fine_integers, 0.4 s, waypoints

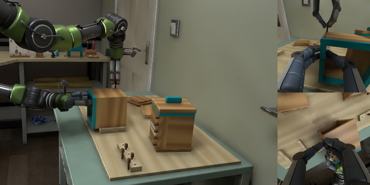R 687 98 987, -3 -18 -98, -39 -90 18, 3, tips 0 -9 145, 12 10 146, -12 11 146. L 589 96 913, 100 7 0, 7 -100 -2, 5, tips 0 11 143, 12 -11 145, -12 -11 145. Base. Camera 312 -1055 1296, 37 89 -28, 93 -37 6
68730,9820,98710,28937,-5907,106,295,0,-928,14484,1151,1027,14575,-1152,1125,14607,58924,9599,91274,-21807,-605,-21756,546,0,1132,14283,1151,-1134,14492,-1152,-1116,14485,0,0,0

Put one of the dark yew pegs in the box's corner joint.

68758,9874,98215,28941,-5903,124,253,0,-1017,14477,1151,975,14547,-1152,1123,14704,58941,9602,91292,-21795,-601,-21745,0,0,-504,13554,1151,734,13594,-1151,578,13655,-6,8,1
